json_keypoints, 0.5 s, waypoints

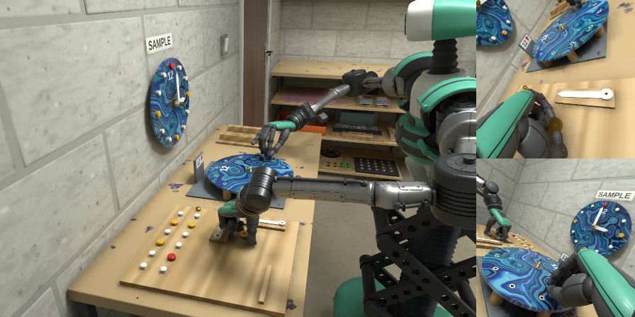R 509 17 69, 23 60 -77, 62 52 59, 0, tips 15 40 125, 21 52 125, 4 50 125, -12 51 122, -28 90 109. L 504 390 7, -1 0 -100, -65 76 1, 11, tips 17 -28 106, 18 -65 106, 6 -44 72, -10 -40 64, -21 -40 58. Base. Camera 349 1050 528, 23 -88 -42, -97 -25 0
{"right": {"points": [481.7, -54.5, 161.3, 503.1, 12.2, 63.4, 515.5, 22.5, 75.2], "thumb": [15.2, 39.9, 124.6], "index": [20.7, 51.5, 125.4], "middle": [4.3, 49.8, 124.7], "ring": [-12.1, 51.1, 121.9], "little": [-27.9, 90.1, 109.0]}, "left": {"points": [505.4, 390.1, 126.7, 494.3, 402.1, 6.8, 514.5, 378.4, 6.6], "thumb": [17.4, -28.1, 105.6], "index": [17.8, -64.8, 106.4], "middle": [6.3, -43.7, 72.1], "ring": [-9.8, -40.1, 64.3], "little": [-21.2, -39.6, 57.9]}, "base": [0.0, 0.0, 0.000]}

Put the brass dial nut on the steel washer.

{"right": {"points": [481.7, -54.4, 161.3, 503.2, 12.3, 63.4, 515.6, 22.6, 75.2], "thumb": [15.3, 41.5, 124.2], "index": [20.6, 49.8, 124.8], "middle": [4.3, 49.7, 124.6], "ring": [-12.1, 51.0, 121.9], "little": [-27.7, 90.2, 109.0]}, "left": {"points": [506.5, 388.4, 164.4, 497.0, 394.8, 44.5, 513.5, 383.6, 44.2], "thumb": [17.6, -34.1, 104.2], "index": [18.9, -58.2, 105.2], "middle": [6.3, -43.7, 66.4], "ring": [-9.8, -40.0, 58.6], "little": [-20.3, -40.7, 54.3]}, "base": [0.1, -0.1, 0.000]}
